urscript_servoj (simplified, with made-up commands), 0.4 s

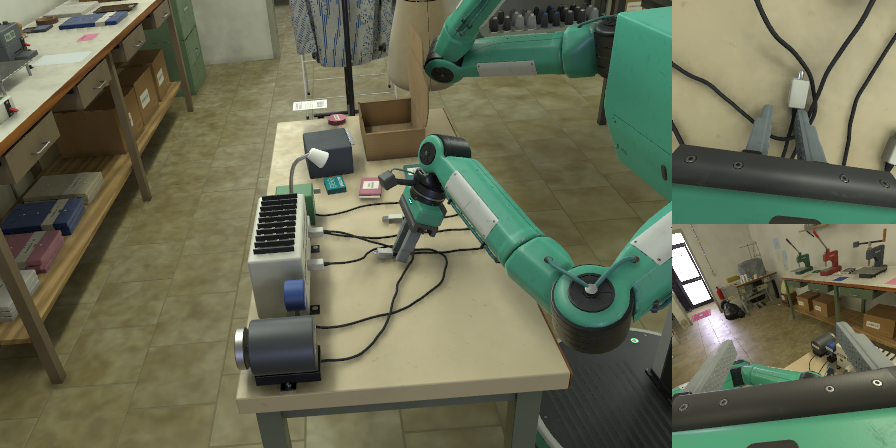R joints 76 38 -24 137 -110 69 42, 439 -78 468, 58 81 -7, 81 -59 -6, 110. L joints 65 21 -69 102 -134 98 70, 619 33 18, 40 1 -92, 1 -100 0, 24. Torso joints 553. Camera 794 975 683, -5 -85 -53, -99 11 -8
right: servoj([1.3305, 0.6662, -0.4234, 2.3866, -1.9176, 1.2079, 0.7348])
right: rq_move(0)
left: servoj([1.1410, 0.3605, -1.2100, 1.7852, -2.3398, 1.7124, 1.2283])
left: rq_move(199)
set_torso([0.553])

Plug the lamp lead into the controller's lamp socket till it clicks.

right: servoj([1.3300, 0.6664, -0.4235, 2.3844, -1.9168, 1.2070, 0.7328])
left: servoj([1.1417, 0.3316, -1.2187, 1.7635, -2.3455, 1.7119, 1.2356])
left: rq_move(197)
